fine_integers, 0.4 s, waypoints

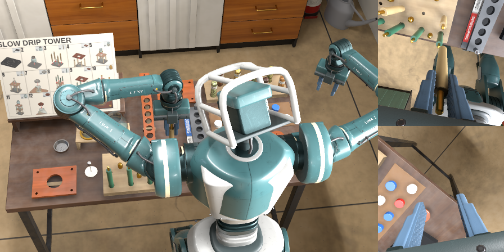R 438 -418 220, -1 0 -100, -58 -81 0, 44. L 248 174 308, -15 1 -99, -2 -100 -1, 17. Base. Camera -739 278 1708, 58 -9 -81, -12 -99 3
43788,-41757,21969,29900,-9553,-81,4397,24762,17423,30802,-31241,340,2402,1677,0,0,0

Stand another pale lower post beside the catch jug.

43798,-41750,21980,29907,-9554,-82,4397,20685,7932,30553,-31296,981,2452,0,-4,2,0
